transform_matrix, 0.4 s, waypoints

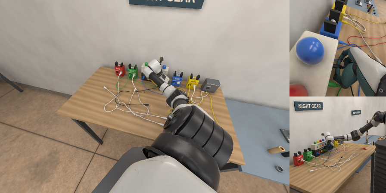R 337 -686 34, 28 -26 -92, -94 -25 -22, 0, tips 17 36 106, 20 57 107, 7 45 62, -10 43 56, -22 42 51. Base. Head -51 49. Camera 48 -66 627, 40 -51 -76, -78 -62 1
matrix: 0.172 -0.944 0.282 0.337 -0.933 -0.249 -0.262 -0.686 0.317 -0.218 -0.923 0.034; gripper: 0.000; thumb: 0.017 0.036 0.106; index: 0.020 0.057 0.107; middle: 0.007 0.045 0.062; ring: -0.010 0.043 0.056; little: -0.022 0.042 0.051
base: 0.000 0.000 0.000
head: -0.898 0.849

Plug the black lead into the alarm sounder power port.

matrix: 0.172 -0.944 0.282 0.338 -0.932 -0.249 -0.262 -0.687 0.318 -0.218 -0.923 0.035; thumb: 0.019 0.046 0.101; index: 0.021 0.046 0.101; ring: -0.011 0.042 0.056
